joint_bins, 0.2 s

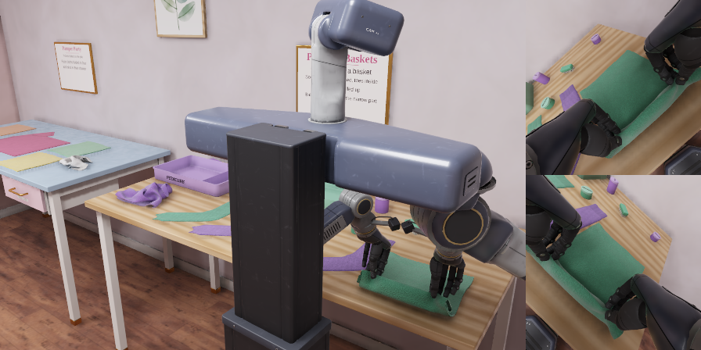R joints 46 58 -100 107 39 -72 55, 421 -86 60, -22 2 -97, 95 23 -21, 0, tips 15 39 125, 22 54 126, 5 52 126, -13 47 122, -28 49 109. L joints -2 9 -20 109 -1 -92 18, 410 75 59, -22 -5 -98, -97 11 21, 0, tips 14 -37 125, 19 -54 126, 4 -52 124, -13 -47 122, -28 -49 109. Torso joints 608. Base. Camera -668 -458 751, 71 62 -32, 65 -76 -2

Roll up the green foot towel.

117 134 135 113 147 127 121 0 128 128 128 128 128 128 128 128 128 128 128 128 128 128 128 129 142 131 113 139 119 127 0 128 128 128 128 128 128 128 128 128 128 128 128 128 128 128 128 128 128 128
